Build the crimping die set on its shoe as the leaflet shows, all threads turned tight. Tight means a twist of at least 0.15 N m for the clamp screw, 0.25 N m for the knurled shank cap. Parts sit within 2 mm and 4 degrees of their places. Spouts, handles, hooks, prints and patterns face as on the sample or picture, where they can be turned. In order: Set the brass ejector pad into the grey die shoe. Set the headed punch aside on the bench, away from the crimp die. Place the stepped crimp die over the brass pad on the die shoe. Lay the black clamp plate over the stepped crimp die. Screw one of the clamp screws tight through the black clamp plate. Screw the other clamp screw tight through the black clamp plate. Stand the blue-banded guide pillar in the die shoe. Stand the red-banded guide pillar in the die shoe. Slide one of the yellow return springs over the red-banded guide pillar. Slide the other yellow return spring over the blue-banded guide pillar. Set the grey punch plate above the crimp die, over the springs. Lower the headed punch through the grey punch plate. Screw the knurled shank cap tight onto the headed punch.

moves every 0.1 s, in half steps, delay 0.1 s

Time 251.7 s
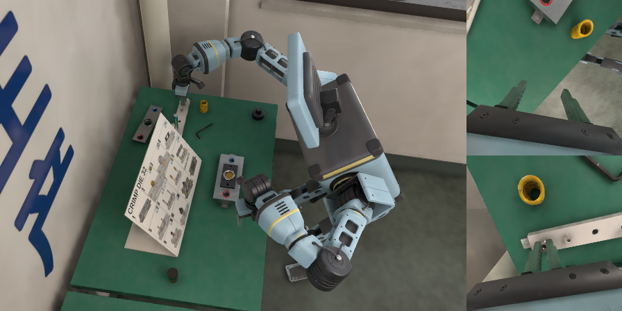C554 R465847565500600500489500401012e535790599 L534825411500600500594500535070e582775352

R513468482500492500500 L508498467499446502500e519520484
R525474466500484500500 L506498466499440502500e526510483
R540480449500478500500 L506500466500440500500
R550484432500472500500 L506502466500440500500
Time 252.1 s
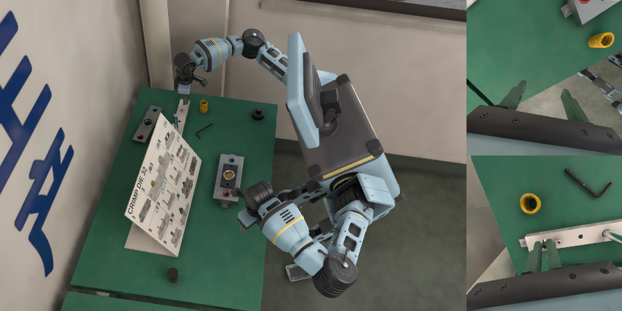C554 R471841558500600500500500400012e536788600 L536825404500600500570500571070e588778348

R552486417500468500500 L506502466499442502500
R550488409501468498500 L505502473497452501500
R547490407499468497500 L504502481498466499500
R542492404498466499500e475486464 L501502491500482500500
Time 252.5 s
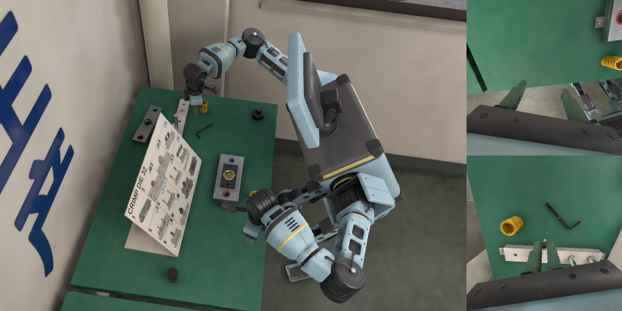C554 R482838539500600500524500403012e533786596 L537825398500600500540500592070e592779346

R540492403498466499500e474482458
R540490403500468500500e470482449
R539492404500468500500e471484447
R539492404500466500500e470488442
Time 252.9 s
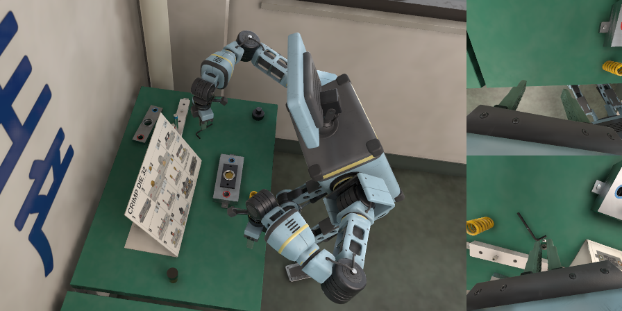C554 R490836518500600501547501412012e527782586 L537826398500600500538500593070e592780346

R540492403498466499500e471486436
R540492403498468499500e472486430
R538490402500468500500e476484427
R540492403500468500500
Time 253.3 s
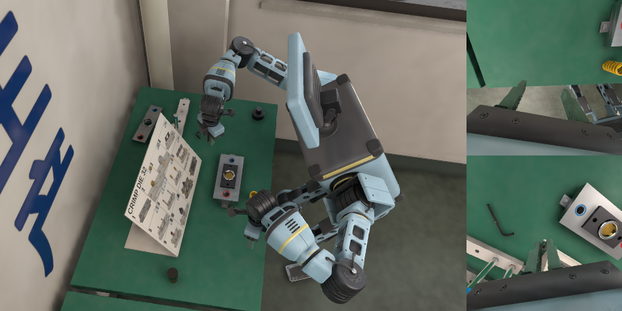C554 R499834497500600500568500427012e521779571 L537826398500600500538500592070e592780346

R540494403500466500500
R540496403498466499500
R541496405498468499500e489494417
R539498409500470500500e496492418
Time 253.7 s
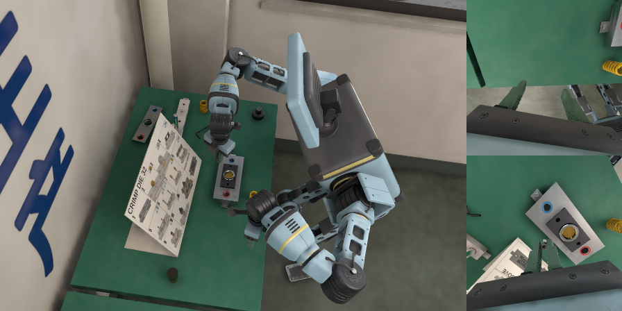C554 R508833476500600500584500446012e517778552 L537825398500600500538500592070e592780346

R537500415499470502500e498498422
R529508433499476502500e500502437
R521514454500484500500
R510520476498492499500
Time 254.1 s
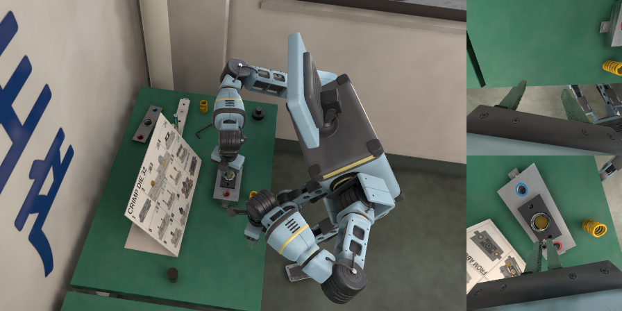C554 R515835461500600501592500462012e517778538 L537826398500600500538500592070e592780346

R503522490498496499500 L500498500
R501516498
hold
hold
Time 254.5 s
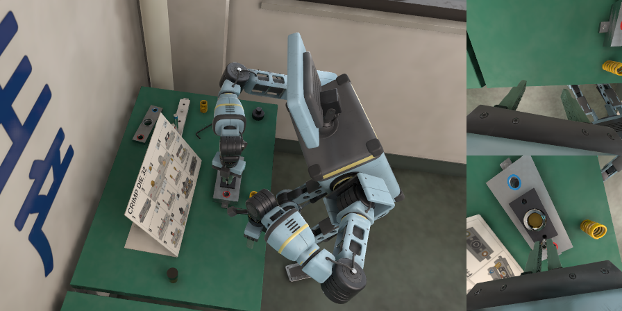C554 R515838460500600500593500464012e517780537 L537825398500600500538500592070e592780346

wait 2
R501506503
R504514505
R504518505
R502514501
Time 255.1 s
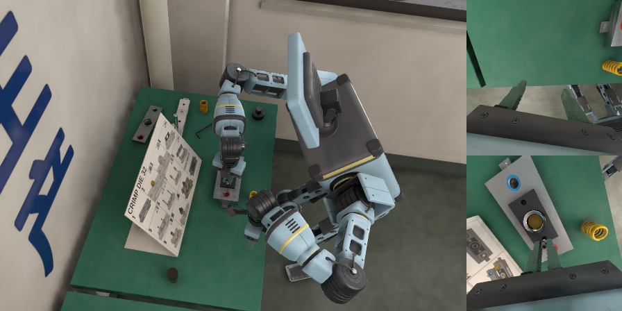C554 R516840460500600500593500464012e516781538 L537825398500600500538500592070e592780346

R500512500
R500512500
R500512500
R500512500
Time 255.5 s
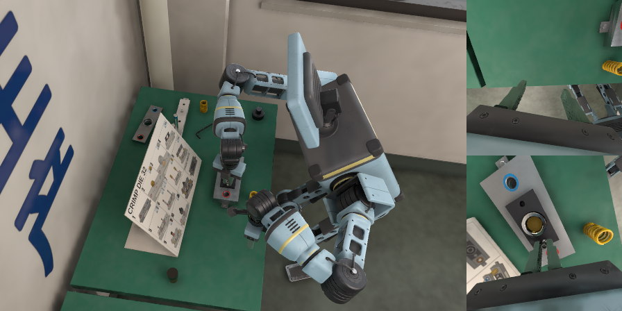C554 R516843460500600500593500463012e516783538 L537825398500600500538500592070e592780346

hold
hold
hold
R499502502502548501500
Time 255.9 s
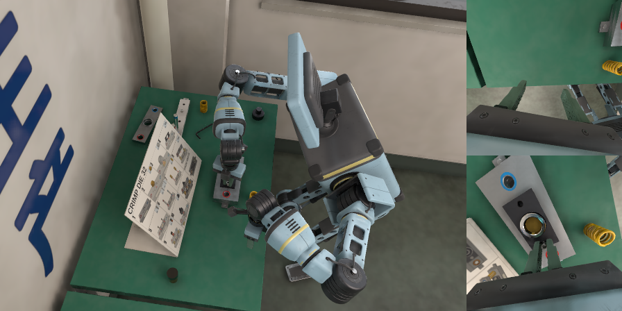C554 R516844460501600500593499464012e516783538 L537825398500600500538500592070e592780346

R499502502502596501500e505482496
R497502501502614501500
R497502501502616501500
R497500501502616501500e508474498
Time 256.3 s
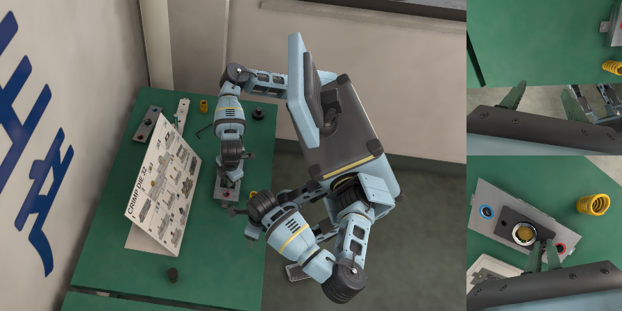C554 R516844460501600500541500409012e517780537 L537825398500600500538500592070e592779346

R497500501500616500500
R497500501502616501500 L500500500
R497500501502614501500e510472495
R497500501501614503500
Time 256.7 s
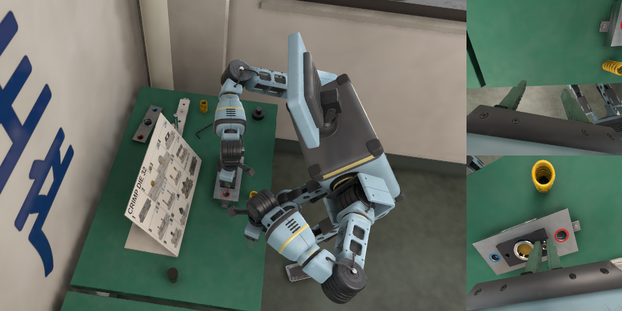C554 R516844460501600500457500410012e519775536 L537825398500600500538500592070e592780346

R497500501501616503500
R497500501500616500500
R497500501500616500500e514470492
R499498502500614500500
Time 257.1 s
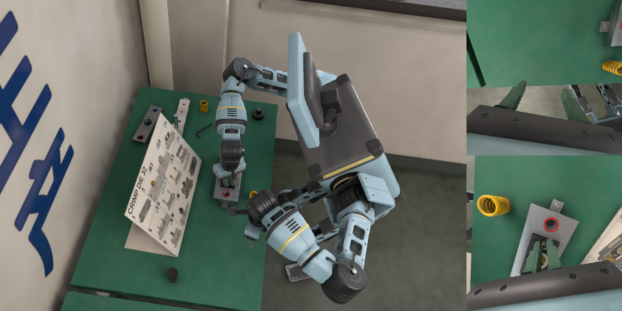C554 R516844460501600500403501475012e521769535 L537825398500600500538500592070e592780346

R499498502502614501500
R499498502502616501500e519466488
R499498502500616500500
R499498502500614500500
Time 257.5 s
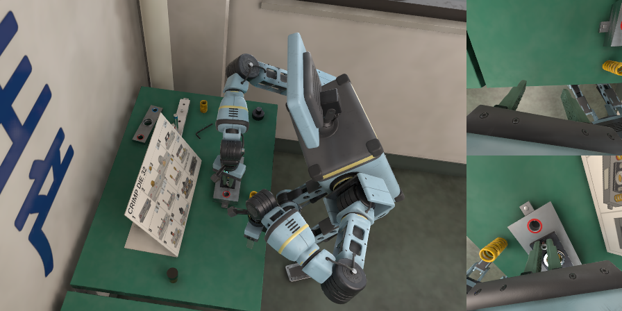C554 R516844460501600500418501557012e524763532 L537825398500600500538500592070e592780346

R499498502502614501500e525464482
R499496502502616501500
R500496500500616500500
R500496500500614500500
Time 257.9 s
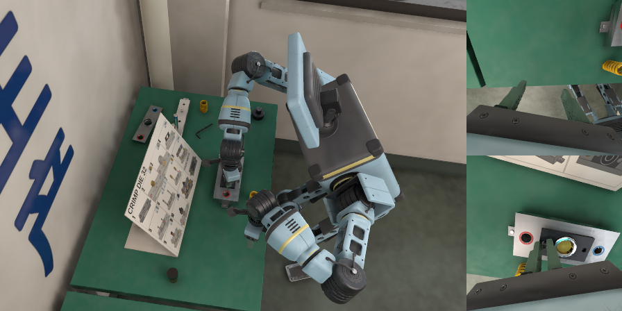C554 R516844460501600500491500600012e529756529 L537825398500600500538500592070e592780346

R500496500500614500500e534464474
R500496500502614501500
R500496500502614501500
R498494499500614500500
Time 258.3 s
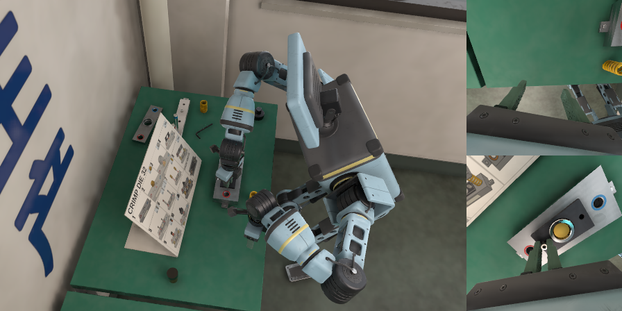C554 R516844460501600500570500572012e537749523 L537825398500600500538500592070e592780346

R498494499500606500500
R498494499500566500500
R498494499500524500500
hold
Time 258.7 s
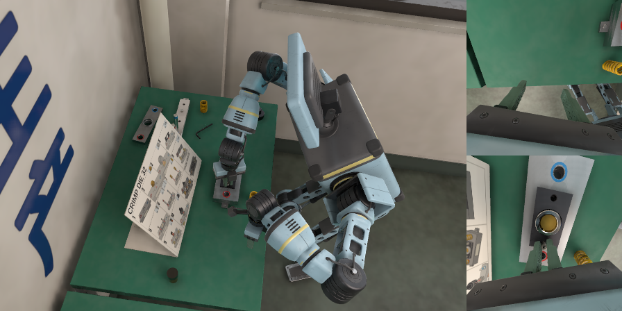C554 R516844460501600500596499528012e541746519 L537825398500600500538500592070e592780346

hold
R498494499499496502510e491504511
R498494499499484502508e479512520
R502500501501448498500e450536540
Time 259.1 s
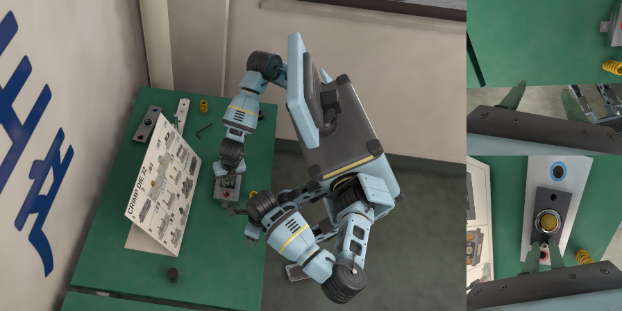C554 R516843460500600500595500532020e539747521 L537825398500600500538500592070e592780346

R502504501501410498500e425568558
R499502502500392500500e422586560
R499500502500390500500
R500500500500392500500
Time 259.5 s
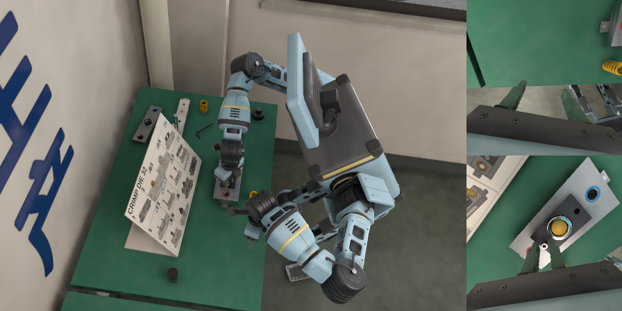C554 R516844460501600500547500588020e525761532 L537825398500600500538500592070e592780346

R501502498500392500500
R500502500500390500500
R499500502500390500500
R500500500500390500500
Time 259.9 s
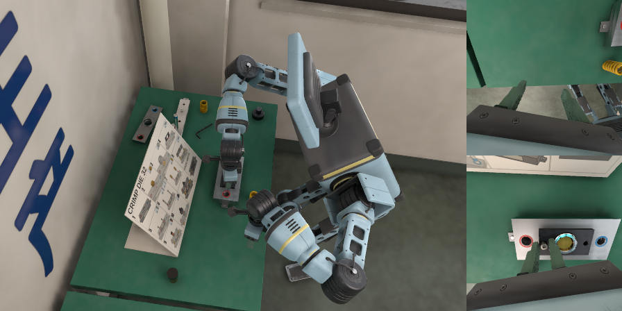C554 R516844460501600500468500595020e521769535 L537825398500600500538500592070e592780346

R501500498500390500500
R500500500500390500500
R500502500500390500500e491520507
R502502501500390500500
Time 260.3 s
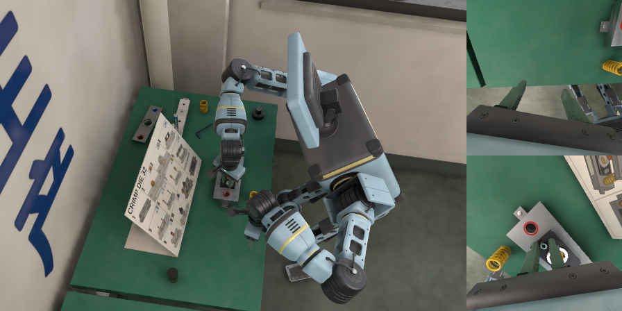C554 R516844460500600500408500540020e519774536 L537825398500600500538500592070e592779346

R502500501500390500500
R500500500500390500500
R500500500501390498500e495518501
R500500500501388498500
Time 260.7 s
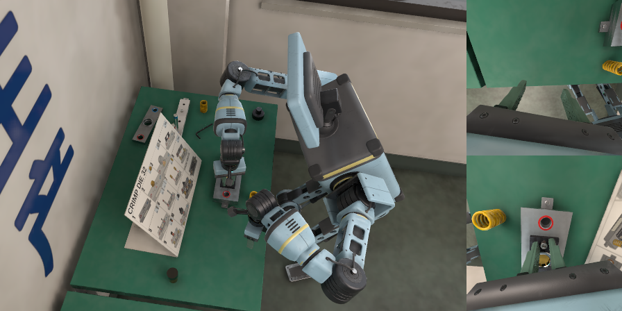C554 R516844460500600500409500459020e517779537 L537825398500600500538500592070e592780346

R500500500500388500500
R500500500500390500500
R500500500500390500500e497510501
R500500500500390500500
